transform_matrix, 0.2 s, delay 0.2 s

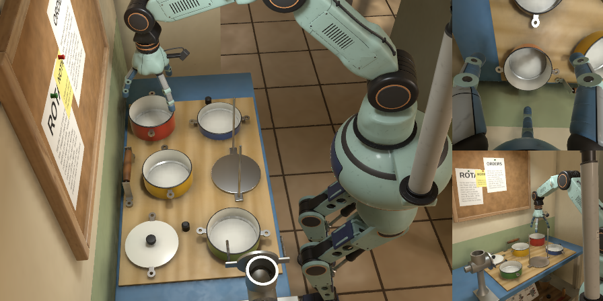R 582 -56 149, -1 0 -100, 34 94 -1, 142, tips 0 -82 147, 71 41 147, -71 41 147. Base. Camera 334 947 1095, 3 -64 -76, -100 -5 0
matrix: -0.942 0.336 -0.013 0.582 0.336 0.942 -0.004 -0.056 0.011 -0.008 -1.000 0.149; gripper: 0.142; thumb: 0.000 -0.082 0.147; index: 0.071 0.041 0.147; middle: -0.071 0.041 0.147
base: 0.000 0.000 0.000

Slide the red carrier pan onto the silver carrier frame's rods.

matrix: -0.930 0.368 -0.005 0.604 0.368 0.930 -0.003 -0.053 0.003 -0.004 -1.000 0.119
